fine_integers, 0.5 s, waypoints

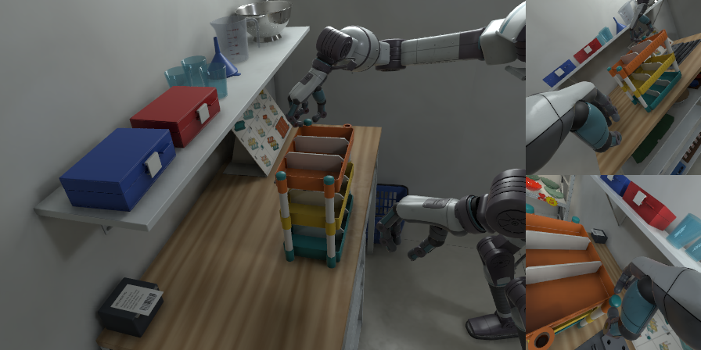R 759 -178 296, -1 -1 -100, 94 34 -1, 19, tips 23 30 134, 26 84 136, 9 56 81. L 628 370 272, 22 -12 -97, -74 63 -25, 20, tips 22 -38 153, 34 -78 154, 9 -78 154. Base. Camera 870 963 883, 4 -83 -55, -99 3 -12
75901,-17825,29595,-18010,-25687,151,1946,2329,2986,13375,2570,8375,13593,888,5569,8100,62839,36971,27157,-12510,26960,-3045,2019,2157,-3752,15302,3398,-7804,15412,896,-7819,15440,0,0,0

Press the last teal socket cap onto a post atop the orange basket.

75898,-17826,30851,-18036,-25716,126,2098,2429,2886,13375,2495,8690,13513,888,5391,9282,62839,36913,27187,-12545,26959,-3112,2061,2156,-3763,15302,3397,-7811,15413,894,-7808,15439,19,4,-1
